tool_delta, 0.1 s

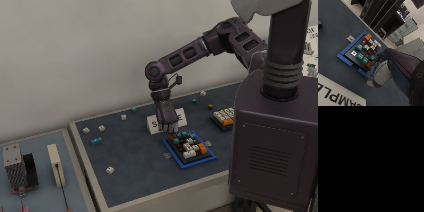R 5 721 1016, -5 99 13, 35 14 -93, 10, tips 14 23 91, 14 55 92, 6 36 62, -8 34 55, -18 33 50. Base. Camera 758, -2 52 85, 100 4 0

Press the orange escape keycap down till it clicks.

R500502515500500500501t500499500i500500500m500500500r499500500l500500500 B500500500
